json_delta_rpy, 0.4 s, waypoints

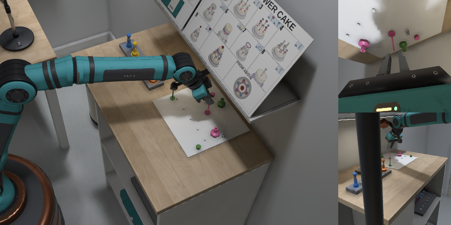R 937 -255 97, 50 -18 -85, 35 93 1, 20. Camera 226 -1099 1415, 33 52 -79, 87 -48 4

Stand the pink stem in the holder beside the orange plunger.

{"arm": {"position": {"x": -0.2, "y": 2.3, "z": -32.3}}}
